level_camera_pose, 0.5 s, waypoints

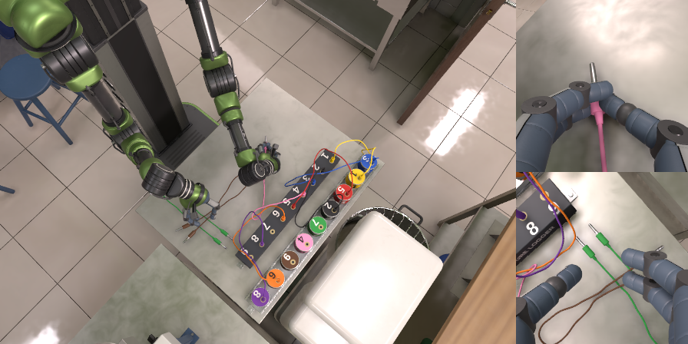R -167 1186 260, 17 91 -38, -96 8 -25, 36, tips 0 -27 145, 12 26 147, -12 26 146. L 46 1352 585, -3 59 81, 92 33 -20, 0, tips 0 6 142, 12 1 143, -12 -15 146. Base. Camera 1369, 1 94 33, 100 -1 0
R458797315517591462404508475036t500500500i500500500m500500500 L512838396497559581592533480000t500500500i500500500m500500500 B500500500

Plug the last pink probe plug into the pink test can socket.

R458796315517591462404507474036 L514826391497572569594526478000t500497500i500500501m500513496
